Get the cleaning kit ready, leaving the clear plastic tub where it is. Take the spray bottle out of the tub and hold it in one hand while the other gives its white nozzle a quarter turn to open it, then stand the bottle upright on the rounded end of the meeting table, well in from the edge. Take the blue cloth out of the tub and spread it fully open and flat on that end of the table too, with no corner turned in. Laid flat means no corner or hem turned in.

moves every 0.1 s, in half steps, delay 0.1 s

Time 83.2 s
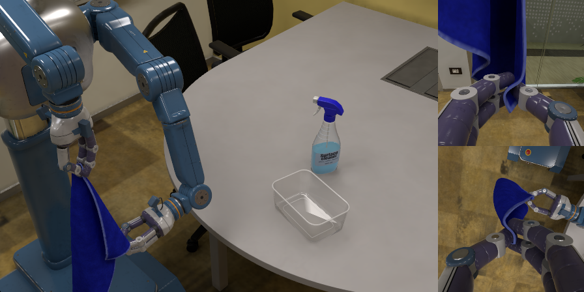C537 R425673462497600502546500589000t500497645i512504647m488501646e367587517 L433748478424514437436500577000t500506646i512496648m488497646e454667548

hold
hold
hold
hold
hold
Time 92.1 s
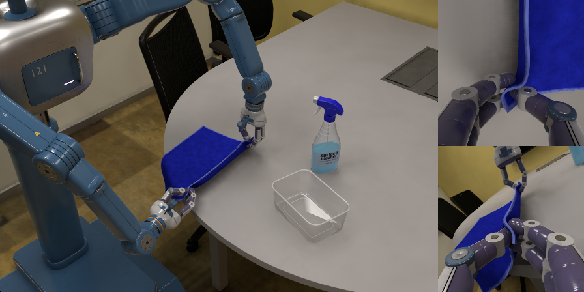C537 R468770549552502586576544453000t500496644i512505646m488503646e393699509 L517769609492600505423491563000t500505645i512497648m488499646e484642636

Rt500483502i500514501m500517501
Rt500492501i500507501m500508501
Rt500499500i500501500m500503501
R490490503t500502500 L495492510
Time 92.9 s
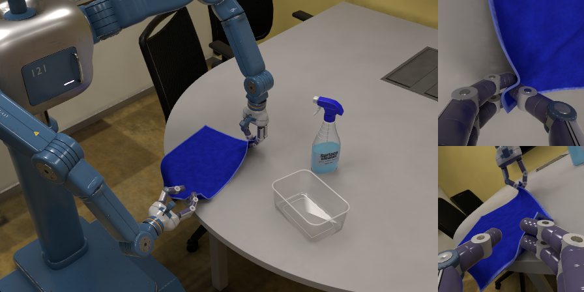C537 R467770547552502586576544453020t500481645i512518646m488519647e394698507 L521769611494600506423491563000t500505645i512497648m488499646e484642635

R461478450500500500500m500499500 L557498548508502494500
R457472447 L557498548507502492500
R454466445 L549496545507500492500
R454462445 L541494541505500492500
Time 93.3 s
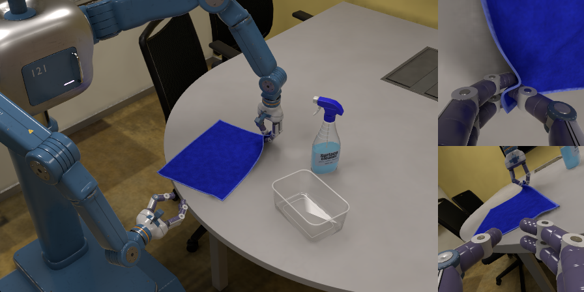C537 R460766535552503585576545452020t500481645i512518646m488518647e394690499 L535771621497599511423491563000t500505645i512497648m488499645e486647630

R454460445 L532494536505502492500
R454460445 L526494534505502490500
R454458445500500500500 L522492533503500490500
R456458445 L522490533503500492500
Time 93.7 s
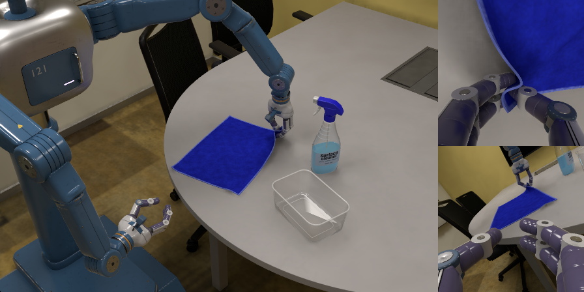C537 R450759522552503585576545452020t500481645i512518646m488518647e393680489 L544771628503599514423493564000t500505645i512497648m488499645e487651628

R456458445 L522492531505502492500
R456460445 L522492529505502492500
R454458445 L522492531503500492500
R454460445 L520492529503500492500
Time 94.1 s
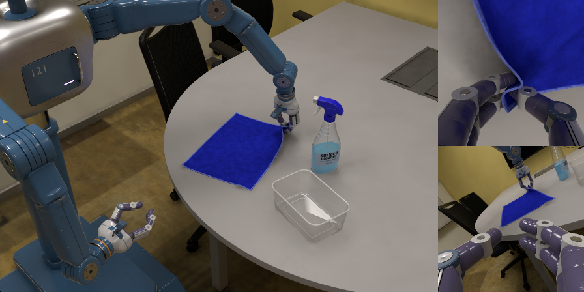C537 R441750509553503585575545451020t500481645i512518646m488518647e388670479 L551771633509598516423496564000t500505645i512497648m488499645e487654627

R456458443 L520492531505500492500
R459460447 L520490529505502492500
R463466456 L516490523504502494500
R472476470 L509492519502500494500
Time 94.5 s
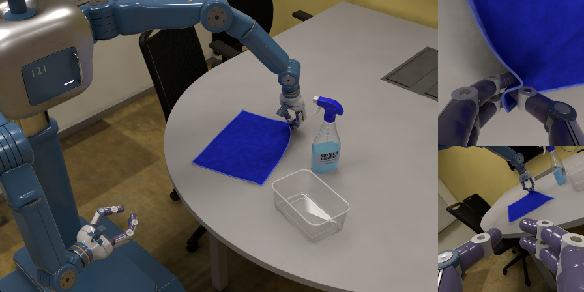C537 R432742497553503585575544452020t500481645i512518646m488518647e380662471 L557771639514597519424498565000t500505645i512497648m488499645e487658627

R485486483
hold
Li500529482
hold
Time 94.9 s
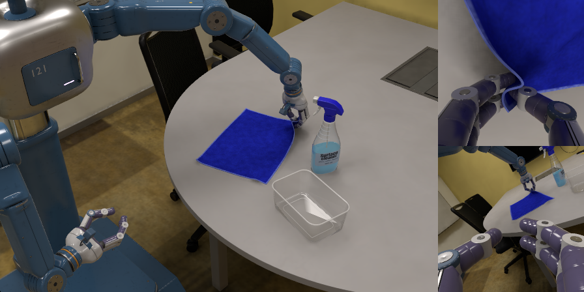C537 R428738492552503585576545452020t500481645i512518646m488518647e377660468 L560771641516597519424500565000t500505645i512497648m488499645e487660626

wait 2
Lt500471480i500525485m500520488
Lt500488491i500509493m500505495
Lt500509499i500490498m500487500
Lt500517500i500483499m500481501
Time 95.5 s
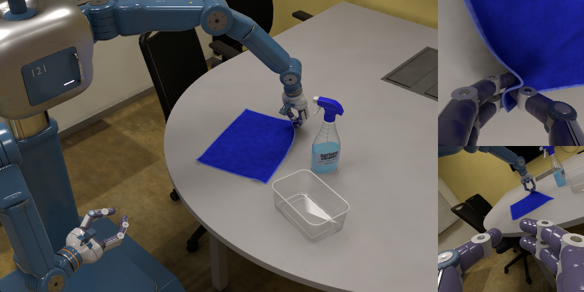C537 R429739492552502585576545452020t500481645i512518646m488518647e377660468 L560771641516597519424500565000t500505645i512496647m488498645e487660626

Lt500519501i500481500m500479502
Li500487501m500486502
Lt500504501i500495501m500495501
Li500500501m500500501
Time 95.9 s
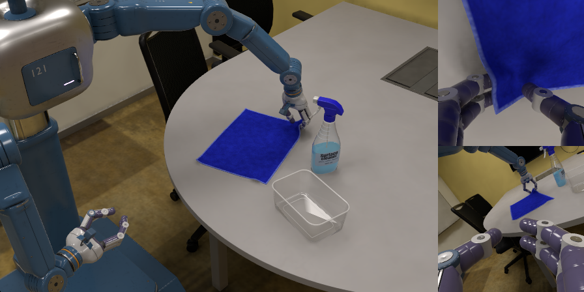C537 R429739492552502585576545452020t500481645i512518646m488518647e377660468 L560771641516597519424500565027t500523645i512479646m488479646e487660626

L492484505i500501500
L492472505t500499500m500501500
L494454502
L494436500
